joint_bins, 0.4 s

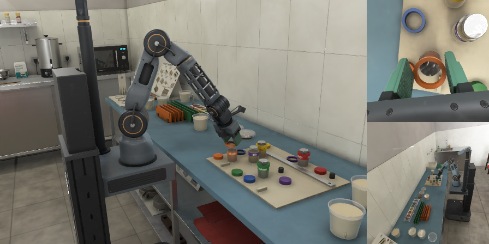R joints 23 14 131 56 22 88, 452 -104 905, 45 14 -88, 31 -95 1, 49. Torso joints 466. Base. Camera -267 -1172 1390, 40 87 -30, 90 -43 -4

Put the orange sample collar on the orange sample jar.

126 141 126 155 121 101 105 128 128 128 128
